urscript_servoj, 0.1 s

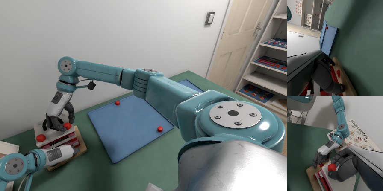R joints 78 40 -62 67 104 -83 -67, 559 -227 146, 0 0 -100, 0 100 0, 21, tips 14 29 124, 23 65 125, 6 65 125. L joints 71 -6 -84 51 91 -38 -81, 540 -167 23, 46 -22 -86, 40 92 -2, 46, tips 10 -5 124, 13 -89 125, 6 -43 73. Torso joints 290. Base. Head -59 37. Camera 119 -74 559, 41 -68 -60, -86 -52 0
servoj([1.3562, 0.6897, -1.0748, 1.1735, 1.8075, -1.4430, -1.1766]) # right
rq_move(200) # right
set_thumb([0.014, 0.029, 0.124]) # right
set_index([0.023, 0.065, 0.125]) # right
set_middle([0.006, 0.065, 0.125]) # right
servoj([1.2477, -0.1030, -1.4718, 0.8856, 1.5928, -0.6600, -1.4207]) # left
rq_move(134) # left
set_thumb([0.010, -0.005, 0.124]) # left
set_index([0.013, -0.089, 0.125]) # left
set_middle([0.006, -0.043, 0.073]) # left
set_torso([0.290])
set_base([0.000, 0.000, 0.0000])
set_head([-1.0282, 0.6490])

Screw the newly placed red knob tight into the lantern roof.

servoj([1.2958, 0.8527, -1.0970, 1.4979, 1.6196, -1.1426, -0.5700]) # right
rq_move(245) # right
set_thumb([0.016, 0.041, 0.122]) # right
set_index([0.023, 0.060, 0.124]) # right
set_middle([0.006, 0.062, 0.124]) # right
servoj([1.2349, -0.1149, -1.4695, 0.8502, 1.6037, -0.6689, -1.4491]) # left
set_thumb([0.016, -0.005, 0.124]) # left
set_index([0.015, -0.087, 0.126]) # left
set_middle([0.006, -0.043, 0.072]) # left
set_base([0.000, 0.000, 0.0003])
set_head([-1.0255, 0.6486])
